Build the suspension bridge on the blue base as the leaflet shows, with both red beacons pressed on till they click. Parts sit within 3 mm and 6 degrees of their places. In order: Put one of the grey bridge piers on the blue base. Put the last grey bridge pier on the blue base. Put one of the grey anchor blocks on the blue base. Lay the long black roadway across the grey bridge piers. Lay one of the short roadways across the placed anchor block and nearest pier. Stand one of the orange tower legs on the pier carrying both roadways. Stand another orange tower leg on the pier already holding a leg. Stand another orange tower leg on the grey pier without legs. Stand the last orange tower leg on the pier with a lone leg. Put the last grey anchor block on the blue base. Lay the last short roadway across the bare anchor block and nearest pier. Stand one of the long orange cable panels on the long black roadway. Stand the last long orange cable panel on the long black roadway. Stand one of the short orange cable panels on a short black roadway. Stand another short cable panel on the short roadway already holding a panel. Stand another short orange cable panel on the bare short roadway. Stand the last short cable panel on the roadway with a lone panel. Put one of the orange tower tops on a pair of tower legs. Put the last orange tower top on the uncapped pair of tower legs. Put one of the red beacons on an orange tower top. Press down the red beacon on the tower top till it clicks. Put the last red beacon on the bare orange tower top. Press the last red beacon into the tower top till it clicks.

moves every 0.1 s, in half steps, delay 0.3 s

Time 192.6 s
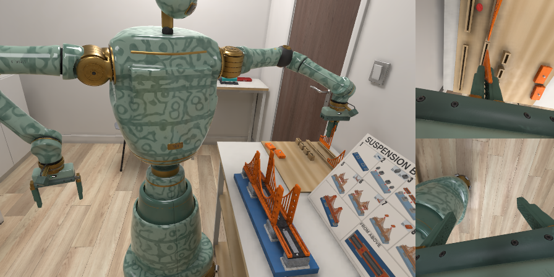C526 R383650419500600500409500459110e342536418 L641618509500600500400500492004e585541550

L480496487500500500507
L456494468
L432490452500498500500
L413488439
L402486433e493492507
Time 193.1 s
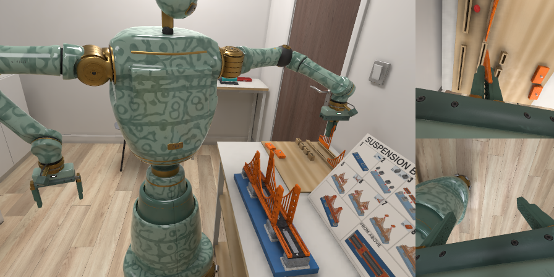C526 R384650419500600500409500459110e342536418 L637617506500600500400500492004e584540551

L399488429498498502500e497498505
L398488429e505500493
L399486429500498502500e514500484
L398486429500498502500e520504474
L397486427500496502500e527506465
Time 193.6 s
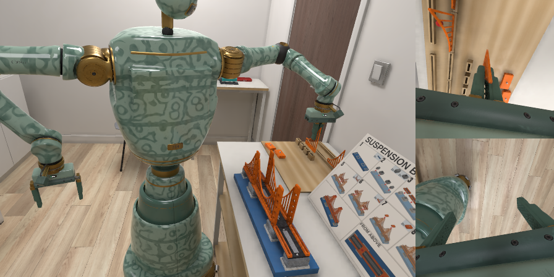C526 R383650419500600500409500459110e342536418 L612614489501600500401501490004e583538552

L398488429e533512452
L400488429
L399486427498498502500
L398486429
L398486429500498502500
